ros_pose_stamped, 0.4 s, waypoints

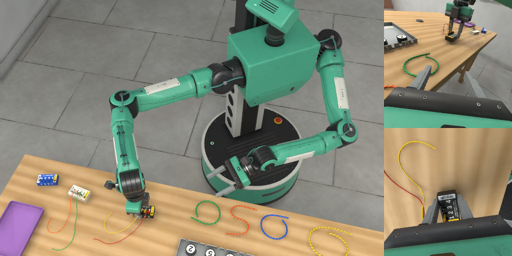R 441 -722 30, -1 -1 -100, -89 45 1, 39. L 457 -433 45, 0 -95 -31, -100 -1 1, 73. Camera 1147 -746 1402, -57 19 -80, 36 93 -3
right_pose: {position: {x: 0.4407, y: -0.7225, z: 0.0302}, orientation: {x: 0.524, y: -0.852, z: 0.001, w: 0.007}}
right_gripper: {position: 0.0393}
left_pose: {position: {x: 0.4573, y: -0.4334, z: 0.0450}, orientation: {x: 0.577, y: -0.570, z: 0.413, w: 0.415}}
left_gripper: {position: 0.0732}

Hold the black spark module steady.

right_pose: {position: {x: 0.4781, y: -0.6227, z: 0.0291}, orientation: {x: 0.642, y: -0.767, z: -0.001, w: 0.002}}
right_gripper: {position: 0.0295}
left_pose: {position: {x: 0.4564, y: -0.4331, z: 0.0454}, orientation: {x: 0.577, y: -0.570, z: 0.413, w: 0.415}}
